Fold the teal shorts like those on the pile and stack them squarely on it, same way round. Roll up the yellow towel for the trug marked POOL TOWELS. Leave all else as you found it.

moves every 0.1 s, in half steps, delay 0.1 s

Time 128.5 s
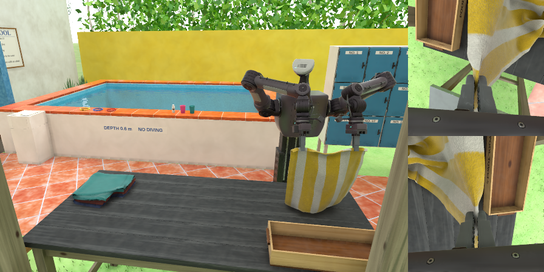C519 R621626559499595469497469405004e566550631 L685626558499595469502531595005e744552625

hold
R500494503 L500494503
R500482503e504484498 L500482503e497486497
R500468503e503468497 L500468503e496470496
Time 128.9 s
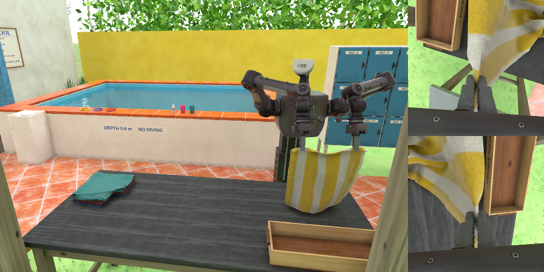C519 R621626559499595469497469405004e566550631 L685626558499595469502531595005e744552625

R499458504e503460497 L500458503e496460496
R499450504e504458498 L500452503e496458499
R500448503e504458498 L500448503e496458499
R501454501e504460496 L500452503e496460496
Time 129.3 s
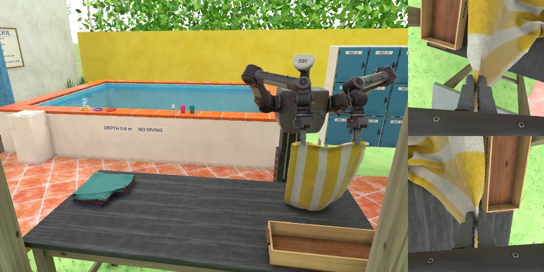C519 R621617560499595469497469405004e566542632 L685617558499595469502531595005e744544625

R501458501e503462494 L500458503e497462494
R500460503e503462494 L500460503e497462494
R500458503e503460497 L500460503e497460497
R500458503e503462497 L500460503e497460497
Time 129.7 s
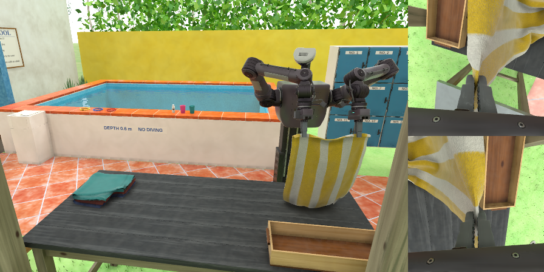C519 R621607559499595469497469405004e566532632 L685607558499595469502531595005e744535625

R500456503e504462496 L500456503e496462496
R500460503e504462496 L500458503e496462496
R500460503e504462496 L500460503e496462496
R500460503e503462494 L500460503e497462494
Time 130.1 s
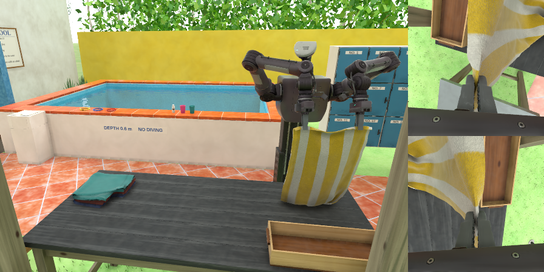C519 R621598559500595469497469405004e566523632 L685598558499595469502531595005e744526625

R500458503e503460494 L500460503e497462494
R500464503e503462494 L500466503e497462494
R500476503e501470493 L500476503e497470494
L500488503
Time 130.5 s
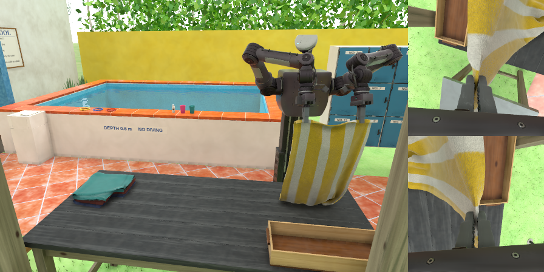C519 R621590559499595469497469405004e566514631 L685590558499595469502531595005e744517625

hold
R500498503
hold
hold
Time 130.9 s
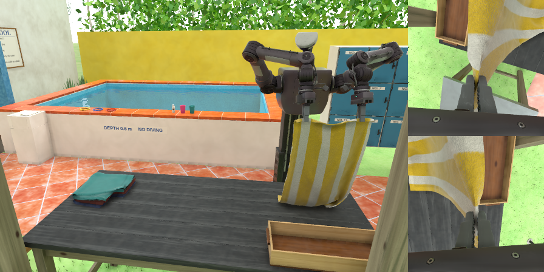C519 R621589559499595469497469405004e566513631 L685589558499595469502531595005e744515625

hold
hold
R499484504496500499500 L502486504494500500500
R499472504492500500500 L502472504492500500500
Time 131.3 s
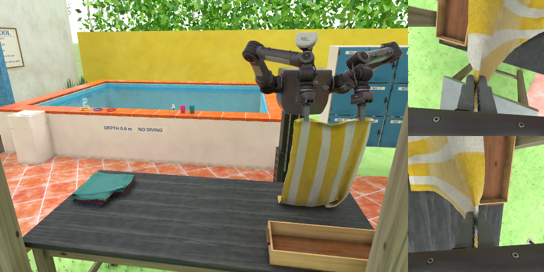C519 R621589559499595469497469405004e566513631 L685589558499595469502531595005e744515625

R500464506489500500500 L500464506489500500500
R500460506487500502500 L500460506487500499500e501480520
R500456506486500500500 L500456506486500500500e495472528
R500454503486500500500 L499454504486500500500e499476527
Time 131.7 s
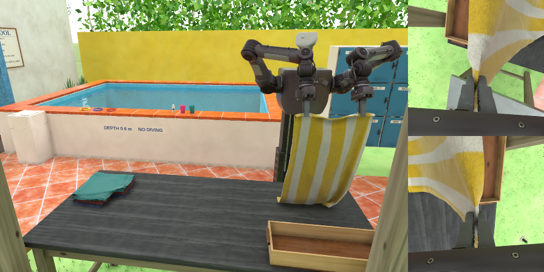C519 R621582560499593462497462408004e564511635 L685582558499593462502538593005e745512629

R500450503486500500500 L500452503484500502500e502486521
R500446503483500501500 L501448501483500501500
R500446503483500501500 L501446501483500501500
R500444503483500501500 L500442503483500501500
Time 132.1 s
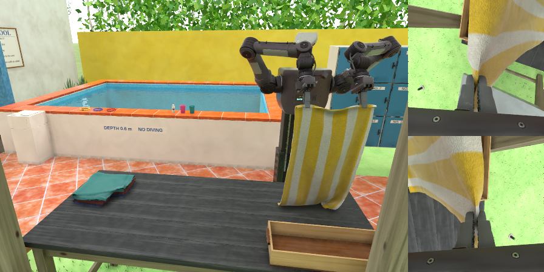C519 R621571560499588452498452412004e563508640 L685571558499588452502548588005e746508635

R500442503480500501500e499486524 L500442503482500499500
R499440501480500501500e501484525 L499440501480500501500
R500440500480500501500 L500440500480500501500
R501438499480500501500 L501440499480500501500
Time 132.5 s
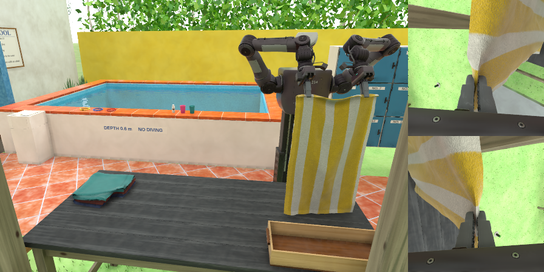C519 R620559560499580441498441420004e562505646 L685559558498580440502560580005e748505640

R500440497480500501500 L501440499480500501500e499490521
R499440499480500501500 L501442499480500501500e499488521
R500442500480500501500 L499442499479500499500e501492517
R500444500480500501500 L500442500479500499500e504500507
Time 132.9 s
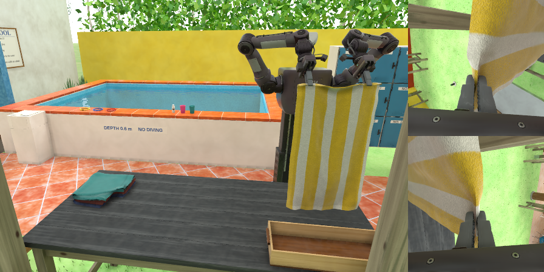C519 R620546559498571430498429429004e561503650 L685546557498571430502570571005e749503645

R500444500480500501500 L500444500480500501500
R500446500482500499500 L500446500482500502500
R501450499483500501500 L501450499483500501500
R500452497483500501500 L500454497484500499500
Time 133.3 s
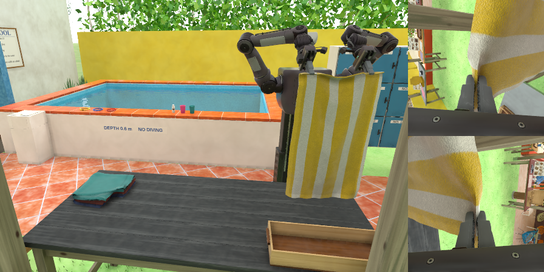C519 R620534558498560420498420440004e561502654 L685534556498560420501580560005e750503648

R500456500483500501500e505494513 L499456499484500499500
R500460500486500500500e505492513 L499460501486500500500
R501466501489500500500 L499464501487500502500
R501470501489500500500 L500470500489500500500
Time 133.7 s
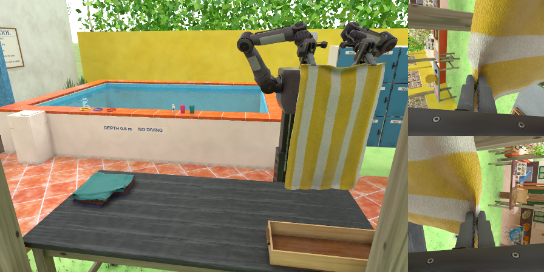C519 R620525557498551414499414449004e561501657 L685525556498551414502586551005e750502650

R500482500 L501482501
R499492501 L500494503497500500500
hold
hold
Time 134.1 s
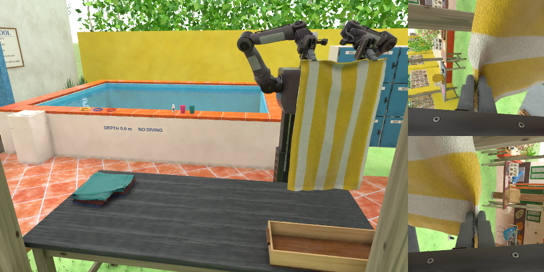C519 R620521557498547412499412453004e561501657 L685521555498547412501588547005e750502651

hold
hold
L502498504
hold
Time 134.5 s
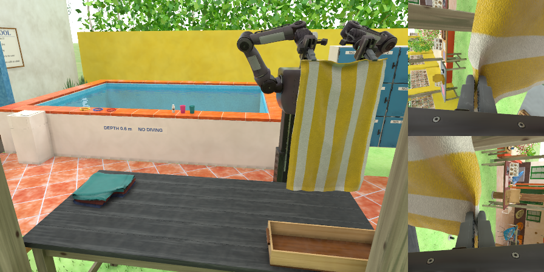C519 R620521557498547412499412453004e561501658 L685521555498547412501588547005e750502651

hold
hold
hold
hold
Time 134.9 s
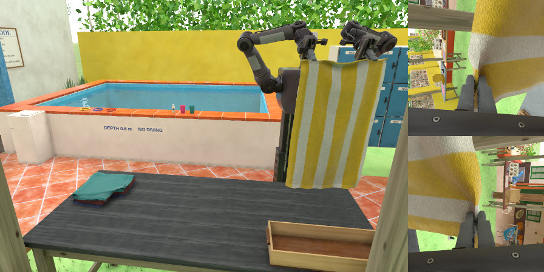C519 R620520557498547412499412453004e561501658 L685521555498547412501588547005e750502651

hold
hold
hold
hold
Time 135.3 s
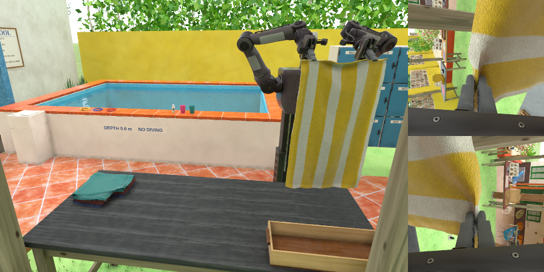C519 R620521557498547412499412453004e561501657 L685521555498547412501588547005e750502651

hold
hold
hold
hold
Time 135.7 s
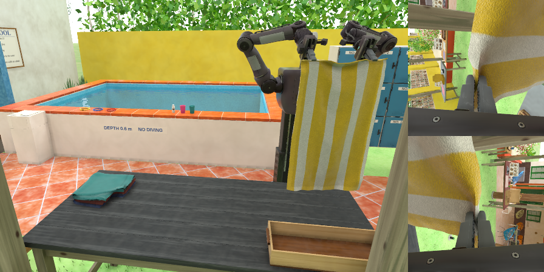C519 R620521557498547412499412453004e561501657 L685521555498547412501588547005e750502651

hold
hold
hold
hold
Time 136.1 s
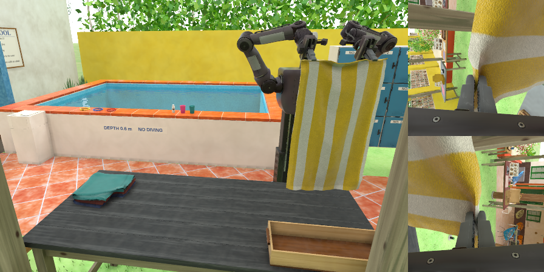C519 R620521557498547412499412453004e561501657 L685521555498547412501588547005e750502651

hold
hold
hold
hold
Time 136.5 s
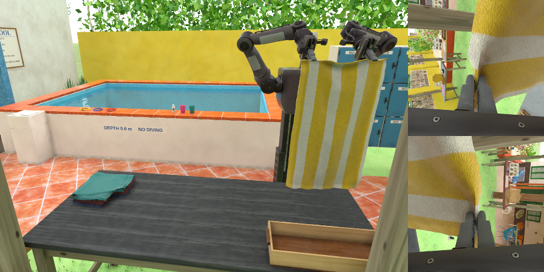C519 R620521557498547412499412453004e561501657 L685521555498547412501588547005e750502651

hold
hold
hold
hold
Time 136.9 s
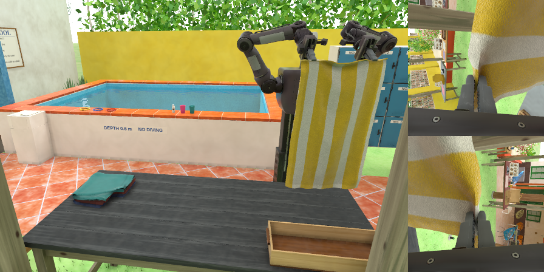C519 R620521557498547412499412453004e561501657 L685521555498547412501588547005e750502651

hold
hold
hold
hold
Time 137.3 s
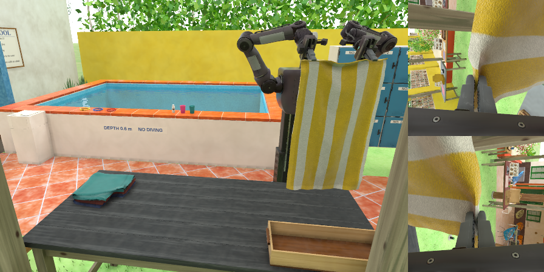C519 R620521557498547412499412453004e561501657 L685521555498547412501588547005e750502651

hold
hold
hold
hold
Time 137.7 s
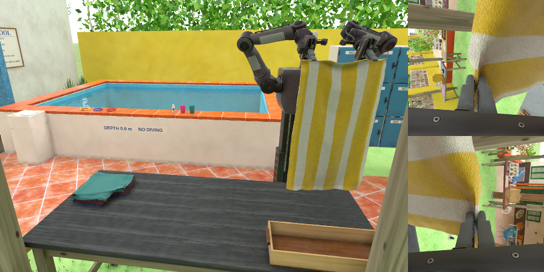C519 R620521557498547412499412453004e561501657 L685521555498547412501588547005e750502651

hold
hold
hold
hold
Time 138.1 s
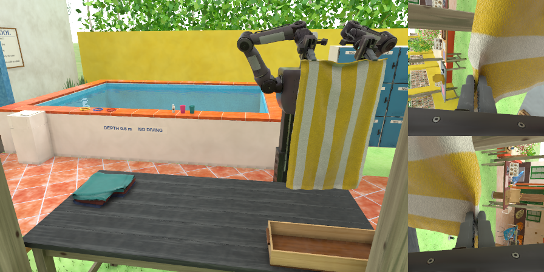C519 R620521557498547412499412453004e561501657 L685521555498547412501588547005e750502651

hold
hold
B496497499
B490493498
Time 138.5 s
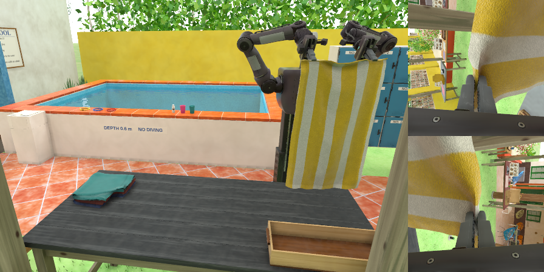C519 R620521557498547412499412453004e561501657 L685521555498547412501588547005e750502651

B482488497
B475483496
B468478494
B463474493
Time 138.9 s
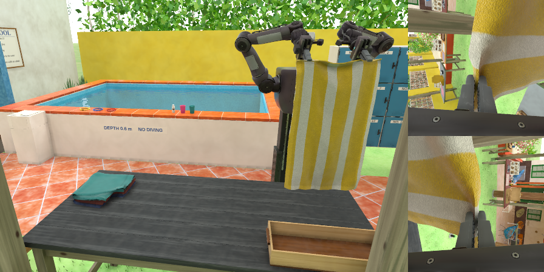C519 R616521563497547412499412453004e556501666 L680521561497547412501588547005e745502658

B457471492
B453469491
B449466490
B447464490
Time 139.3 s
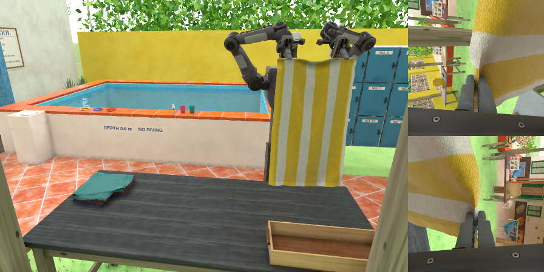C519 R599520585495547412497412453004e543501687 L664521581495547412503588547005e732502674

B445462490
B444462489
B443462489
B444463490
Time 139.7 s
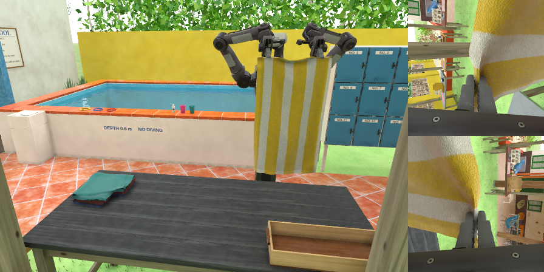C519 R580520611492547412496412453004e527501716 L645521605492547412504588547005e716502696

B446464490
B449465490
B453468491
R504500498 B458471492
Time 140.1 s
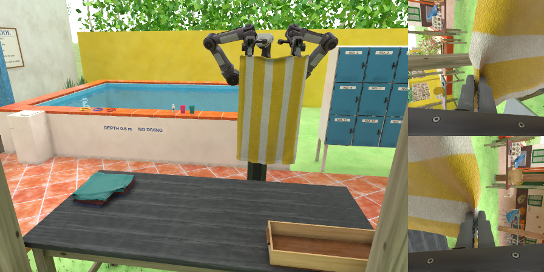C519 R561520639489547412494412453004e513501744 L626521631489547412506588546005e700502719

B463475493
B468478494
B474483495
B482487496
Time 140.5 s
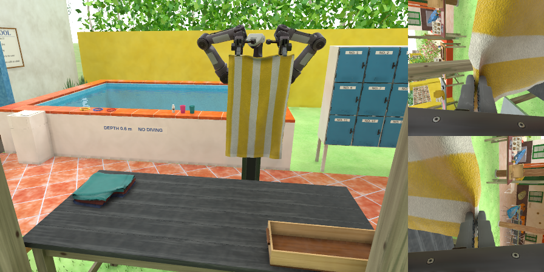C519 R549521658487547413493412453004e503501764 L613521649487547412507588546005e689502735

B489492498
hold
hold
hold
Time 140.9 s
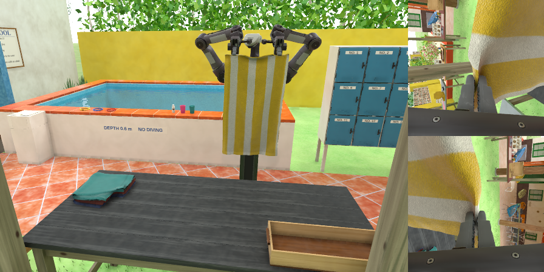C519 R545520665487547413493412454004e500501771 L609521655487547413507589546005e686502741

hold
hold
L498494514
hold
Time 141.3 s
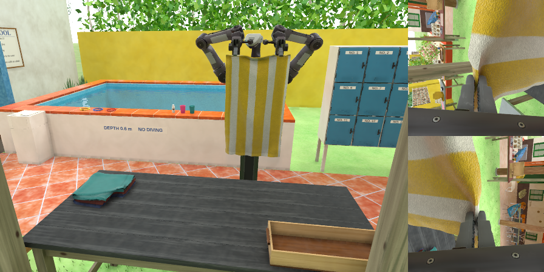C519 R546521663487547413493412453004e500501771 L610521653487547413507588546005e686502741

hold
hold
hold
hold
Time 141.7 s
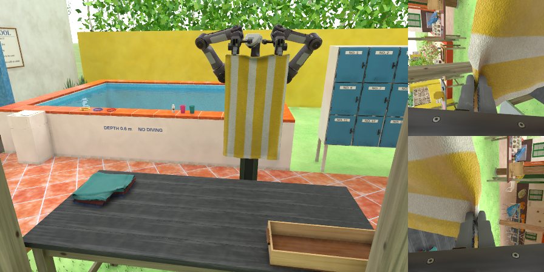C519 R545520665487547413493412454004e499501771 L609521655487547413507588546005e686502741

hold
R500496508 L500496508
hold
hold
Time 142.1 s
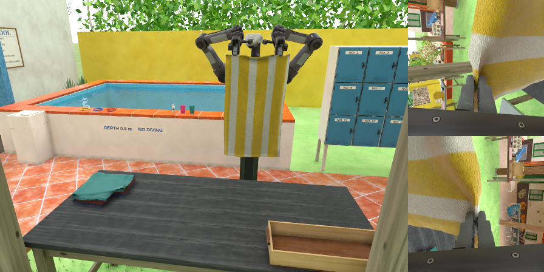C519 R546521664487547413493412453004e499501771 L610521654487547413507588546005e686502741

hold
hold
hold
hold
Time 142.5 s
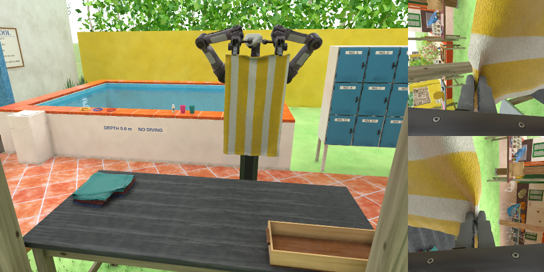C519 R546520664487547413493412453004e499501771 L610521654487547413507588546005e686502741

hold
hold
hold
hold
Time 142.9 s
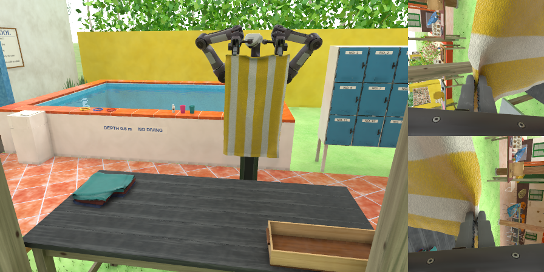C519 R546521664487547413493412453004e499501771 L610521654487547413507588546005e686502741

hold
hold
hold
hold
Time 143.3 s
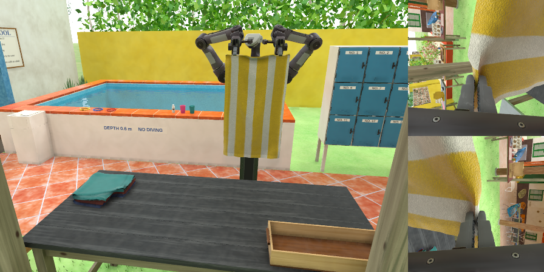C519 R546520664487547413493412453004e499501771 L610521654487547413507588546005e686502741

hold
hold
hold
hold
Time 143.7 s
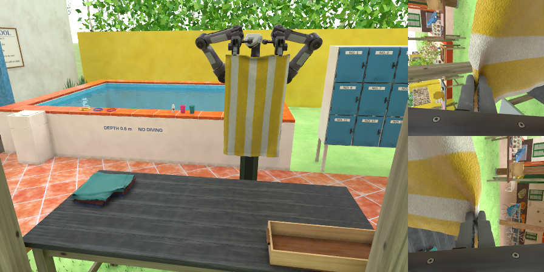C519 R546521664487547413493412453004e499501771 L610521654487547413507588546005e686502741

hold
hold
hold
hold
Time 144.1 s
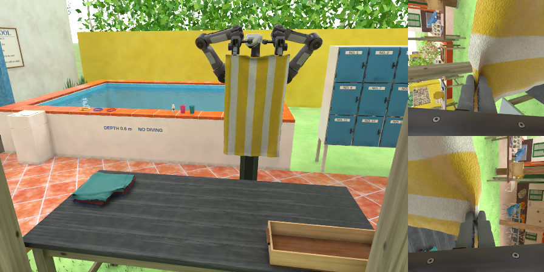C519 R546520664487547413493412453004e499501771 L610521654487547413507588546005e686502741

hold
hold
hold
hold
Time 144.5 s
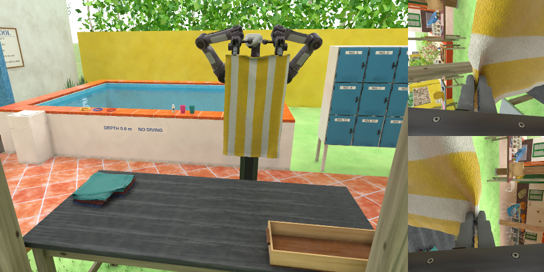C519 R546520664487547413493412453004e499501771 L610521654487547413507588546005e686502741

hold
hold
hold
hold
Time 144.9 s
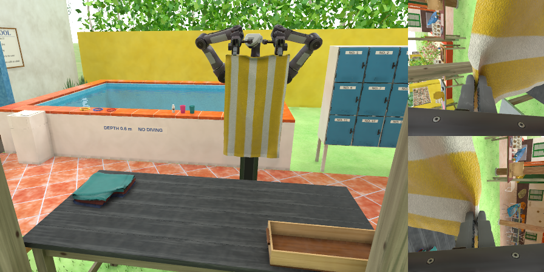C519 R546521664487547413493412453004e499501771 L610521654487547413507588546005e686502741

hold
R503506514504500498500 L503506514503500500500
R506514522508500500500 L506514522507500498500
R507518528510500498500 L508518529511500497500
